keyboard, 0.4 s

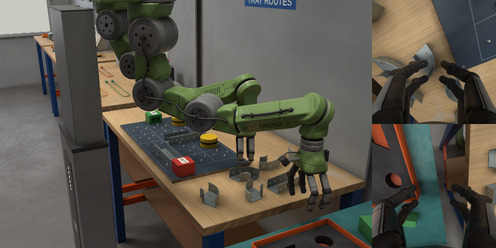R 323 566 967, 0 100 0, -29 0 96, 69, tips 18 -43 146, 18 43 146, -18 43 146, -18 -43 147. L 196 584 1279, 0 100 0, 4 0 100, 24, tips 18 20 147, 18 -20 146, -18 -19 146, -18 19 146. Base. Camera 1475, -1 34 94, 100 2 0

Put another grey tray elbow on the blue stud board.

R> r1 L> f34 w1 x18 thumb 0 -8 -2 index 0 8 -3 middle 0 9 -3 ring 0 -8 -3
